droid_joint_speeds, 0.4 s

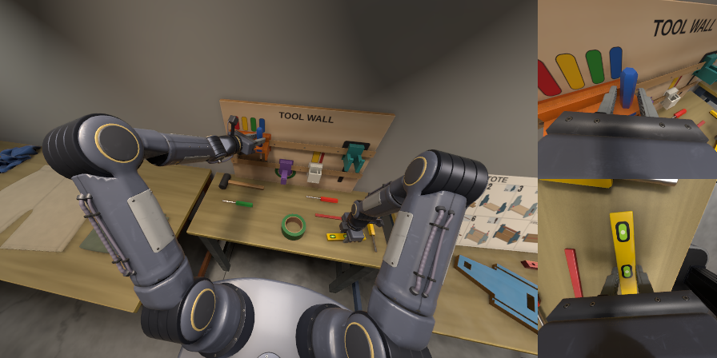R joints -2 50 -20 108 -14 20 82, 430 -263 776, 0 0 -100, -98 -18 0, 29. L joints 3 28 -1 101 106 25 -141, 644 160 1099, 81 -47 -34, -51 -86 -1, 37. Torso joints 537. Base. Camera 51 13 1548, 64 11 -76, 17 -99 0

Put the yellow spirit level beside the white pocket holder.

[0.18, -0.36, 0.27, 0.10, 0.23, -0.01, -0.04, 1.00, 0.05, -0.29, -0.04, 0.29, -0.21, 0.03, 0.11, 0.66, 0.000, 0.000, 0.000, 0.000]
